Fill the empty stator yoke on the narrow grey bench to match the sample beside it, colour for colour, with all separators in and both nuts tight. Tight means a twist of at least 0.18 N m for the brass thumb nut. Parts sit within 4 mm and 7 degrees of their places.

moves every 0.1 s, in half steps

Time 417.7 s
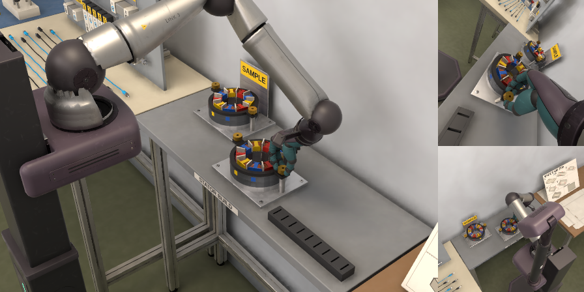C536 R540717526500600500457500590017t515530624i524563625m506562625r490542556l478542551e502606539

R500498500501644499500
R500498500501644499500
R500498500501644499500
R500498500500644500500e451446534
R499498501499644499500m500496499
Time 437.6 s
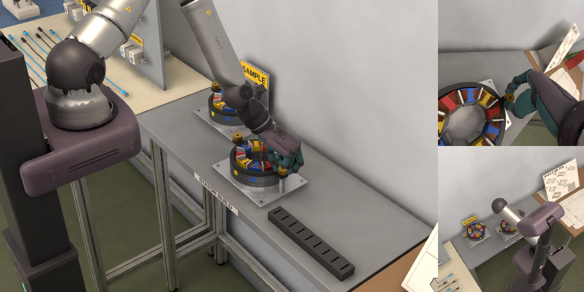C536 R540717527500600500595500469016t513529624i524558624m511562625r490543556l478542551e475591559

hold
hold
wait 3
Rt506516495i499495498m497487494
Rt499500500i500499500m500499500
Rt500498500i500502500m501502500
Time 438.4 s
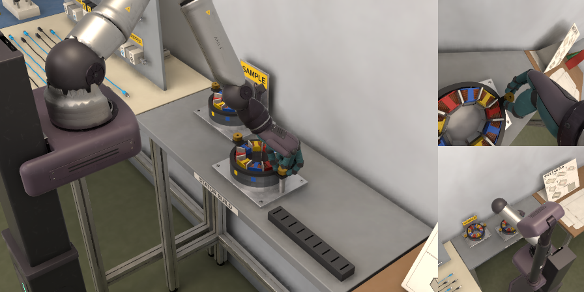C536 R540717527500600500595500469019t514528624i524559625m508564626r490543556l478542551e475591559

Rt500496500i500504500m501504500
Rt501493500i500509500m500508499r500499502l500499501
R498500496t501495501i500510500m499507499r500496504l501497503
Rt500498501i499509500m498503500r500499505l500499504
Ri499503500m498500500r500499503l500499503
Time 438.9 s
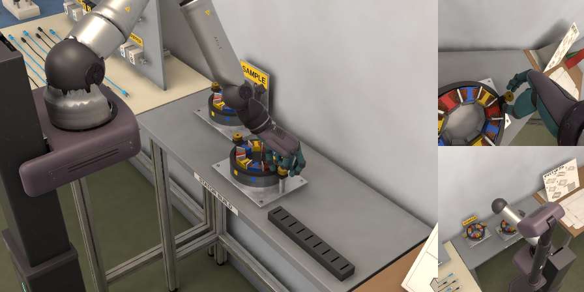C536 R539717526500600500595500469035t515522624i524572625m507572626r490541560l478540554e475591560

R501498499500492500500r500501504l500501504
R501494499500482500500m499499500l501499504
R500490497500458500500r500501503l501499504
R499484499501430499500r500500502e553466435
R499488499501406499500e571470415
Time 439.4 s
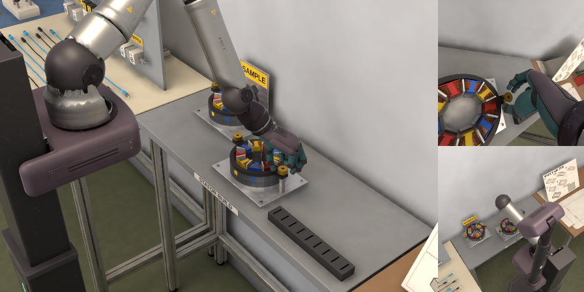C536 R540716526500600499599500489033t515523625i523571625m506571626r490542564l479539559e480588554

R499500499503394500500r500499501e579488412
R496510499501404501500r500499501
R496512499501426501500
R496508499501454501500r500499501
R497504500503476500500
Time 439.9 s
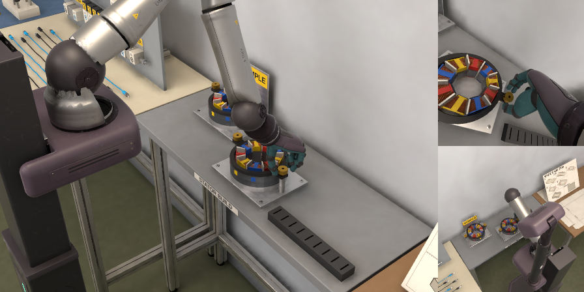C536 R540717526500600499587500549033t515523625i523571625m506571626r490540566l479539559e492587540

hold
hold
hold
R500498497500500500500t500506500i500496501m500494500
hold
Rt500506500i500495500m500494500
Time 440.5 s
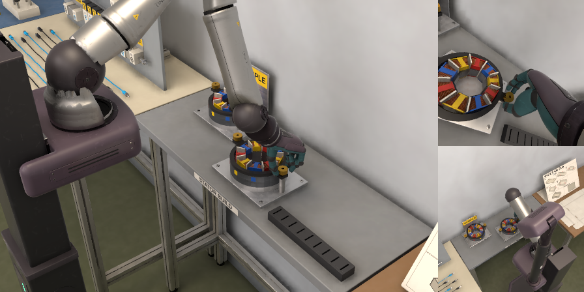C536 R540717526500600500585500553028t515525625i523569626m506568626r490540566l479539559e493587539

Rt500505500i500493500m500494500
Rt500500499i500493500m500494500
Ri500494500m500499500
Rt501509498i500496498m500496498
Rt502523493i499492496m500491495r500500498l500500498
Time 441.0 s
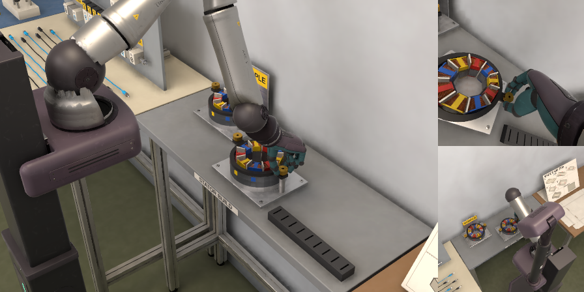C536 R540717526500600500585500553020t515527624i524562626m506562626r490540566l479539559e493587539

Rt503528491i498489495m500488494r500500497l501500497
Rr500500497
Rt502524492r500500497l501501497
Rr500500497
Rr500500497l500500498
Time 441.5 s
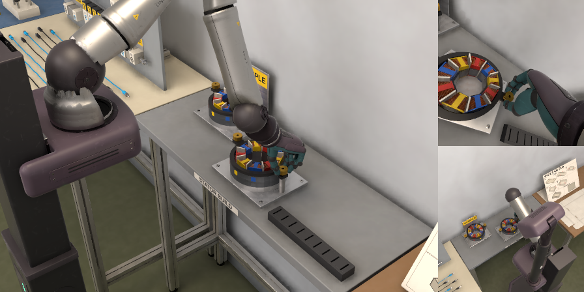C536 R540717526500600500585500553017t515530624i524562625m507561625r490540561l479540555e493587539

Rm499489495r500500497l500500498
R499498499500502500500
R499498499500512500500t503525491r500501497l500501498
R499498499500524500500
R499498499500536500500
R499498499500546500500r499501499l500501499
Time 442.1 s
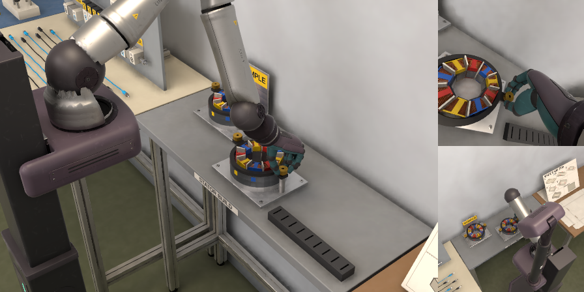C536 R539717526500600500589500546017t514530624i524562625m506562625r490541557l479540552e492587541

R500498497500550500500t506527490i498487496m499487494
R500498497500552500500t508531488i497486495m499485493r500501499l500501499
R500498497500554500500t509534485i497484494m499484492r500502499
R499498499499554499500t510534485i497485494
R500498497499552499500t512533485
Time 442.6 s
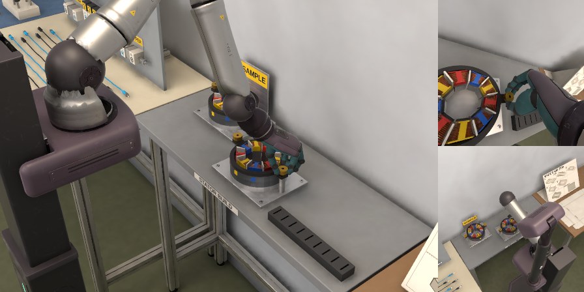C536 R540717526500600500600500506015t508531624i524560625m507562625r490543556l478542551e485587549

R500498497500548500500t514533486m498483492
R500498497500544500500t516533486
R500498497500540500500t518533486m498481491
R500498500500532500500t519533485m499484492
R499498501500524500500
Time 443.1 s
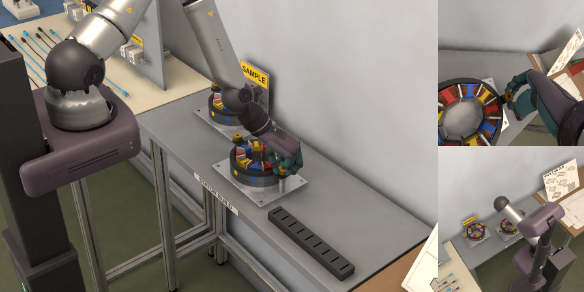C536 R540717526500600500597500477013t507532623i525560625m507560625r490543556l478542551e478590557

Rt520533485i495484494
hold
Rt522533485i495483493
Rt519532485i497481492m498489494
R502498510500500500500
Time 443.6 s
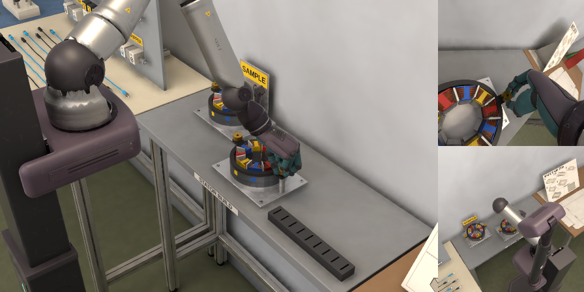C536 R539717525500600500595500469011t511533623i523562625m507556623r490543556l478542551e476591559

Rm498491495
Rt518532485i498480492m500496499
Ri497478491m500502502
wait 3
Rt510516494i499488496
Rt501500500i501500500m501500500
